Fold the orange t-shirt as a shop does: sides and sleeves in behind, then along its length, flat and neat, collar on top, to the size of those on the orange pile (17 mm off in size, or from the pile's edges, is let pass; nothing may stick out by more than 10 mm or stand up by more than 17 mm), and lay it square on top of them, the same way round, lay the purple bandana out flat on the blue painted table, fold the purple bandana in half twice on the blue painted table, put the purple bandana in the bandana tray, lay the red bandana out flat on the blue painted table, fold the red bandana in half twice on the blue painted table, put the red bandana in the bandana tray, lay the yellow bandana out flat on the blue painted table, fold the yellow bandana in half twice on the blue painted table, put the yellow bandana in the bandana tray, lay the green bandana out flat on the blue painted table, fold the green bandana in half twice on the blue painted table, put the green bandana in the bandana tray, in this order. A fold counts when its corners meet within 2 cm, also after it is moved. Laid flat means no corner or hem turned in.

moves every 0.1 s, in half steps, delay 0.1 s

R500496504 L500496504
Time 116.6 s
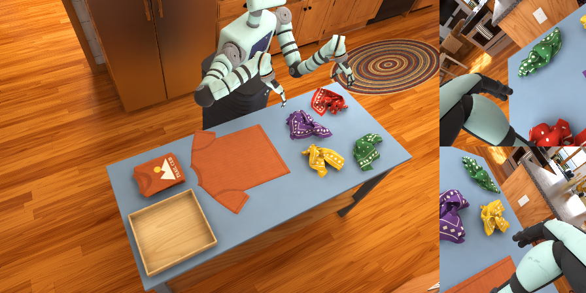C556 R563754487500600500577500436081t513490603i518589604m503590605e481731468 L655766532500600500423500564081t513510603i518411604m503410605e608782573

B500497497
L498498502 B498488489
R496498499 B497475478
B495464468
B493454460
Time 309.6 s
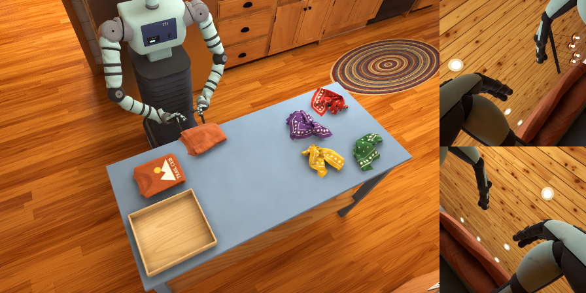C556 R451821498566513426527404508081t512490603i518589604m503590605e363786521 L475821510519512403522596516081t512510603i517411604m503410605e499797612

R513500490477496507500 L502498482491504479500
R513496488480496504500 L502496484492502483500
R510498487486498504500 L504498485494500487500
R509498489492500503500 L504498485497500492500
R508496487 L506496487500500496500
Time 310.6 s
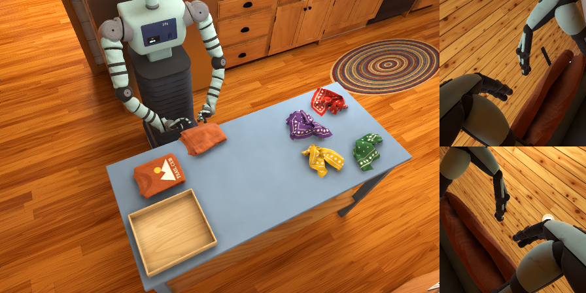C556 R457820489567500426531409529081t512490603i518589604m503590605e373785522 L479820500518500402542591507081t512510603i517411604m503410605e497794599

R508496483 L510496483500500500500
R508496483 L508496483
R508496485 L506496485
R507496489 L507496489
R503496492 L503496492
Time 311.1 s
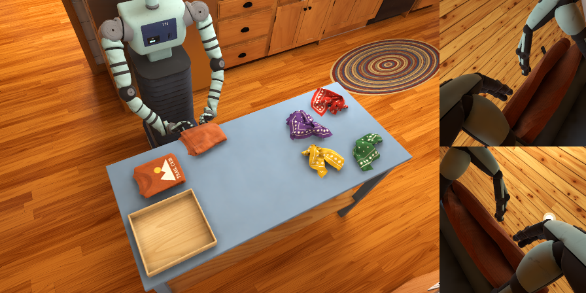C556 R460820484567500426531409529081t512490603i518589604m503590605e378785523 L481820495518500402542591507081t512510603i517411604m503410605e495793594

R501496496 L501498496
hold
hold
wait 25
L500494500
R498494502
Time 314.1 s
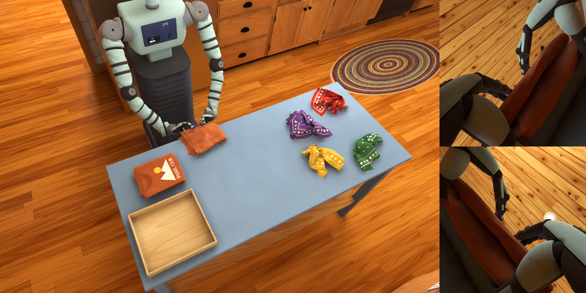C556 R461820482567500426531409529081t512490603i518589604m503590605e379785524 L482820493518500402542591507081t512510603i517411604m503410605e494792592

R498492502 L498492502
R498490502 L497490504
R496490502 L497488504
R497490504 L499488504
R497490504 L499490504
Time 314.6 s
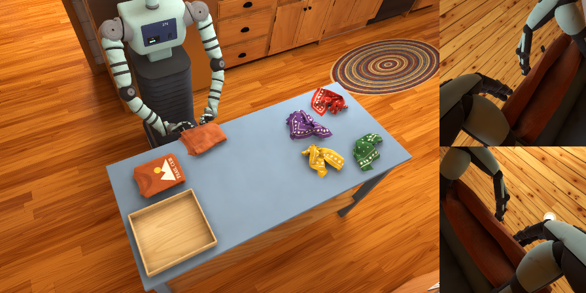C556 R460819483567500426531409529081t512490603i518589604m503590605e378784522 L482819493518500402542591507081t512510603i517411604m503410605e495792593

R499490504 L499492504
R497492504 L499492504
R497494506 L497492506
R497494508 L495494507
R495494509 L497494508
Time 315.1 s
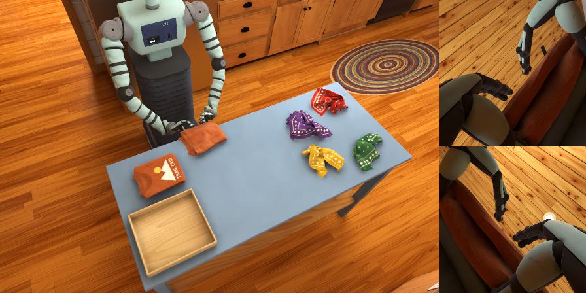C556 R460818483567500426531409529081t512490603i518589604m503590605e376783521 L482817494518500402542591508081t512510603i517411604m503410605e497792595

R495494509 L497494508
R495494509 L495494509
R495494507 L495494509
R497494506 L497492506
R497492508 L497494506
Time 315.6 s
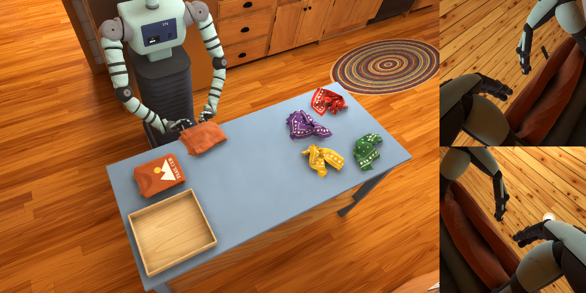C556 R459817485567500426531409529081t512490603i518589604m503590605e374783520 L481817496518500402542591507081t512510603i517411604m503410605e499793597

R497492508 L497494508
R497492506 L497492508
R495492507 L497492506
R495492507502500498500 L497490506
R495492505 L497490506498500502500
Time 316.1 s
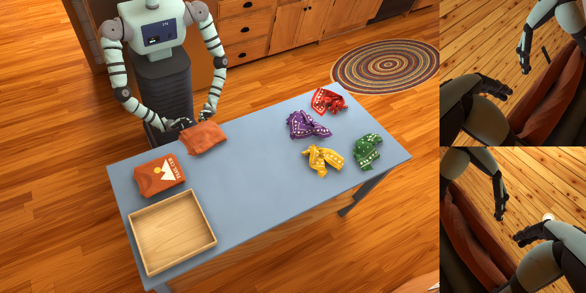C556 R458816487567500426531409529081t512490603i518589604m503590605e372782518 L480816498518500402542591508081t512510603i517411604m503410605e500793599

R495490507504500498500 L497490506499500506500
R495490507503500496500 L499490508499500506500
R497492504503500496500 L499492508499500504500
R496492502 L499492506499502504500
R498494500500500498500
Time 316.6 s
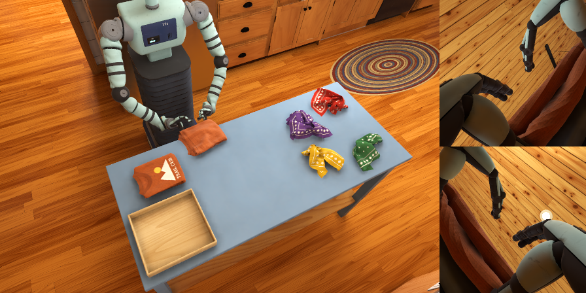C556 R457814488567500426528408526081t512490603i518589604m503590605e370782518 L480814499518500402538592507081t512510603i517411604m503410605e501793601

L500496500500500500500
hold
R498496502 L498498502
hold
hold
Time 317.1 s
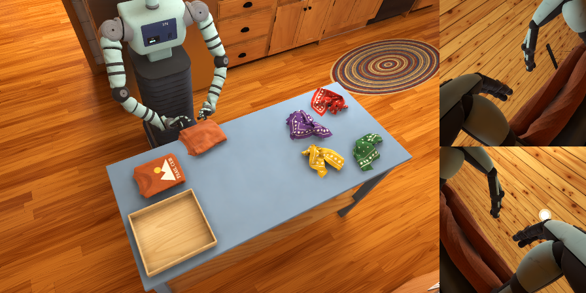C556 R457814488567500426528407526081t512490603i518589604m503590605e370782518 L480814499518500402537593506081t512510603i517411604m503410605e501793601

hold
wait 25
R498496502502500500500 L500494502
R498494502502500498500 L500494502500500502500
R496492502503500496500 L500492504499500506500
R496492502505500495500 L500490504499500506500
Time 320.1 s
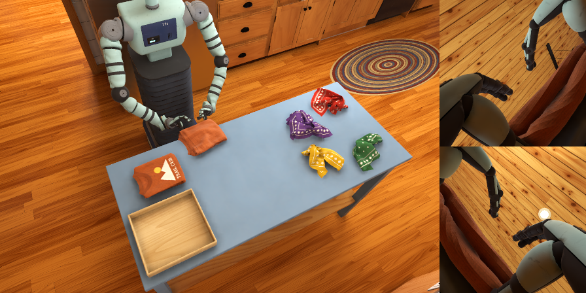C556 R457813488567500426527407524081t512490603i518589604m503590605e370782518 L480813499517500402536593507081t512510603i517411604m503410605e501793601

R496490502505498495500 L500490504499500506500
R496488502505498493500 L501490506497498508500
R496488500505500493500 L501488506497498510500
R496490500505500493500 L500488504499500508500
R496490500505500493500e502498500 L502490504499500508500
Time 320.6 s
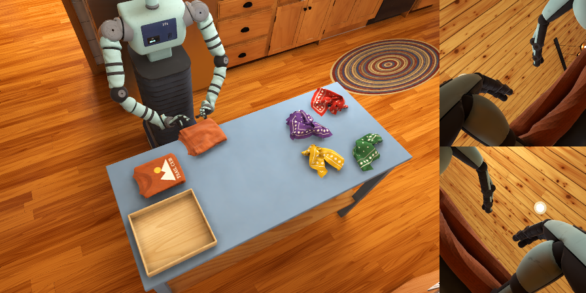C556 R456811488568500426521404519081t512490603i518589604m503590605e368782518 L480811500518500402528596505081t512510603i517411604m503410605e501794603

R496490500507500493500e502496498 L502490504499500508500
R496490499507500495500 L502490502499500510500
R496490499505500495500 L504490500499500510500
R496490499507500493500 L504490500499500510500
R498490496507500493500 L504490501499500508500
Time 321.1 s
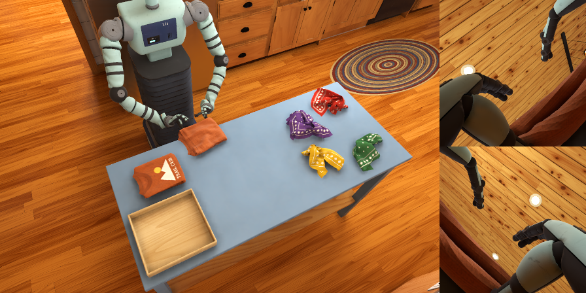C556 R455810488568501427516402513081t512490603i518589604m503590605e367782517 L482809500518501402519598505081t513510603i517411604m503410605e501794604

R498492496507502493500 L504492501499500508500
R498494496507502493500 L504492500499500510500
R498494496507500495500 L504494498499500508500
R499494494507500495500 L504496498499500508500
R499496494507500495500 L504496498501498510500
